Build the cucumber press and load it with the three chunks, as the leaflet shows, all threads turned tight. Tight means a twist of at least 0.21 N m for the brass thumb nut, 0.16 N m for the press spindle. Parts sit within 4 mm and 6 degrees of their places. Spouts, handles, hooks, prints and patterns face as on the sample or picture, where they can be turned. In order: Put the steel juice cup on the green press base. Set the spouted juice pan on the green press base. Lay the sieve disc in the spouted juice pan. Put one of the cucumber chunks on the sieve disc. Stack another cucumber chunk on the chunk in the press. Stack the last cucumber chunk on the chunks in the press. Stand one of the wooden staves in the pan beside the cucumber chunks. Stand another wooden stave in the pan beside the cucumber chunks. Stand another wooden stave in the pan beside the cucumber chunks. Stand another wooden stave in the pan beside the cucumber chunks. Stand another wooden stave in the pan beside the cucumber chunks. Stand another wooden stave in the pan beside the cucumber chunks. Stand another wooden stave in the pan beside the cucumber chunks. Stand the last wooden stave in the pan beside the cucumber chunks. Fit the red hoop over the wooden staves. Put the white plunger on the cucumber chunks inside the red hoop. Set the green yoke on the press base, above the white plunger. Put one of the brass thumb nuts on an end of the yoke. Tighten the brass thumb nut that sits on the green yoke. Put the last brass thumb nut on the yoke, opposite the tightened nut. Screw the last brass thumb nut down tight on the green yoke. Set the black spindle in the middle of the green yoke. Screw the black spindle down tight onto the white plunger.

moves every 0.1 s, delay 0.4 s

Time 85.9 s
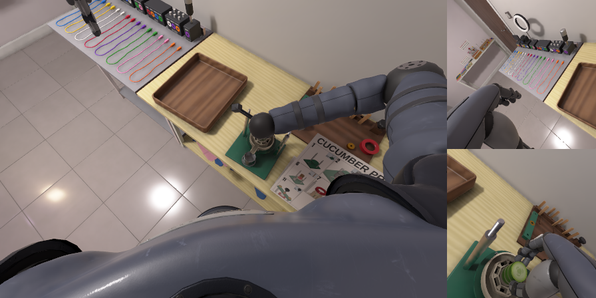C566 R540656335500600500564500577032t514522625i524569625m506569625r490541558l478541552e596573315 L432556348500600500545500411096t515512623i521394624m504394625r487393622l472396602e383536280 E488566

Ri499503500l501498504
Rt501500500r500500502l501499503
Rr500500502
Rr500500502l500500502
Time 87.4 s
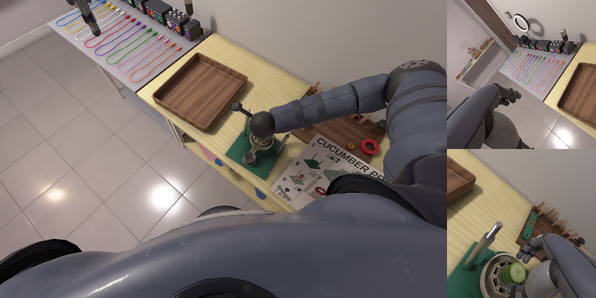C566 R540654335500600500564500577043t515518625i523576625m506576625r490540566l479539559e597572315 L432556348500600500545500411096t515512623i521394624m504394625r487393622l472396602e383536280 E488566

R500497500
hold
hold
hold
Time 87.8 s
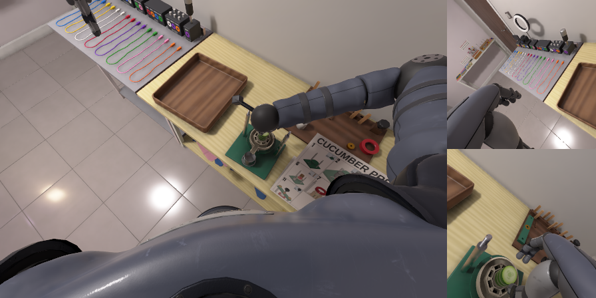C566 R540646335500600500564500577043t515518625i523576625m506576625r490540566l479539559e599568315 L432556348500600500545500411096t515512623i521394624m504394625r487393622l472396602e383536280 E488566

Rt500497500i500505501m499496498
Rt499488501i497514501m499483488
Rt500478500i495522500m499470468
Rt500475498i494521498m500475459
Rt501482498i495515497m501487468
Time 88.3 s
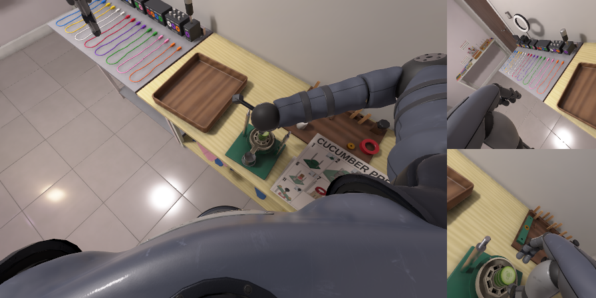C566 R540645335500600500564500577043t515518625i523576626m506576625r490540566l479539559e599568315 L432556348500600500545500411096t515512623i521394624m504394625r487393622l472396602e383536280 E488566

Rt500490498m501497485
Rm501499493
Rm500500495
hold
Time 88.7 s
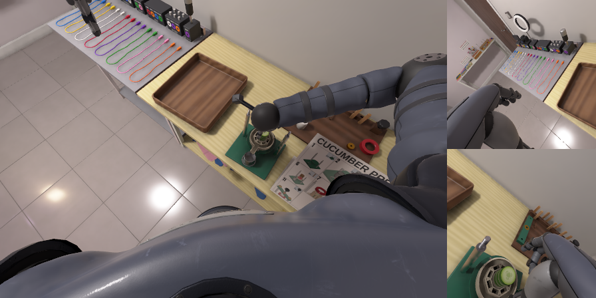C566 R540645335500600500564500577067t515491624i517602625m506544583r490540566l479539559e599568315 L432556348500600500545500411096t515512623i521394624m504394625r487393622l472396602e383536280 E488566

R500500500
hold
hold
hold
